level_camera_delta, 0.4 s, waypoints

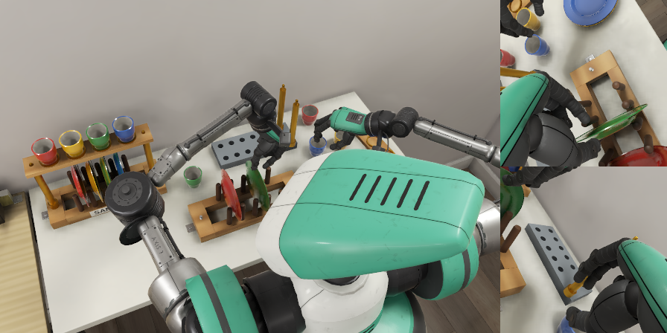R 219 961 816, -31 94 16, -83 -35 43, 29, tips 15 25 124, 23 69 126, 6 69 126, -10 40 66, -21 39 59. L 44 934 714, -38 90 -21, -78 -44 -46, 11, tips 15 -27 124, 15 -63 125, 7 -44 73, -10 -39 63, -22 -40 57. Base. Camera 1946, 1 80 60, 100 -2 0

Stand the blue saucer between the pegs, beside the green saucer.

R500500500500500500499t501501500i500500500m500500500r500500499l500500500 L506477502500500500497t500498500i500500500m500500501r500499503l501501502 B500500500
